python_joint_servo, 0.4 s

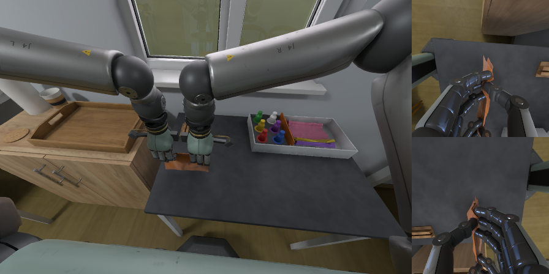R joints 119 4 -104 110 -70 22 17, 411 47 137, 2 0 -100, -100 2 -2, 0, tips 0 -13 143, 23 0 143, 0 3 147, -23 -7 143. L joints 127 38 -117 130 -70 19 -3, 413 170 136, 1 0 -100, 100 -2 1, 0, tips 0 13 142, 23 10 142, 0 -3 146, -23 6 143. Torso joints 605. Base. Head 5 48. Camera 133 8 570, 66 6 -75, 9 -100 0
right.servo_j([2.078, 0.076, -1.818, 1.914, -1.213, 0.387, 0.291])
right.gripper.move(0.000)
right.move_thumb(0.000, -0.013, 0.143)
right.move_index(0.023, 0.000, 0.143)
right.move_middle(0.000, 0.003, 0.147)
right.move_ring(-0.023, -0.007, 0.143)
left.servo_j([2.219, 0.666, -2.039, 2.268, -1.219, 0.338, -0.044])
left.gripper.move(0.000)
left.move_thumb(0.000, 0.013, 0.142)
left.move_index(0.023, 0.010, 0.142)
left.move_middle(0.000, -0.003, 0.146)
left.move_ring(-0.023, 0.006, 0.143)
torso.move(0.605)
base.move(0.000, 0.000, 0.000)
head.move(0.086, 0.838)

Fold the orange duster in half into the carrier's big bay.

right.servo_j([2.207, 0.171, -1.852, 1.965, -1.188, 0.468, 0.245])
right.move_thumb(0.000, 0.000, 0.137)
right.move_index(0.023, -0.001, 0.143)
right.move_middle(0.000, -0.011, 0.141)
right.move_ring(-0.023, -0.010, 0.141)
left.servo_j([2.268, 0.570, -1.961, 2.195, -1.243, 0.431, -0.003])
left.move_thumb(0.000, 0.002, 0.137)
left.move_index(0.023, 0.010, 0.141)
left.move_middle(0.000, 0.008, 0.141)
left.move_ring(-0.023, 0.011, 0.141)
torso.move(0.603)
